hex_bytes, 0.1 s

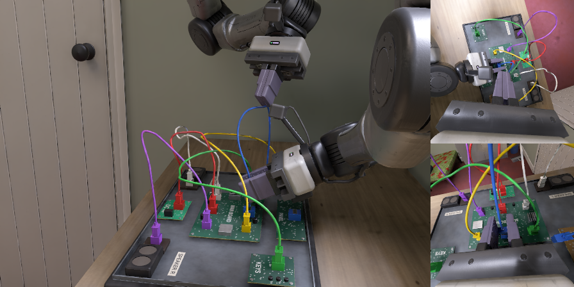R 61 264 654, -89 44 14, 16 0 99, 19. L 85 114 696, -32 80 -50, -84 0 54, 0. Base. Camera 344, 0 27 96, 100 -1 0

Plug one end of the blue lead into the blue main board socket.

7F1805808800800800FFF800800800800800800FFF800800800
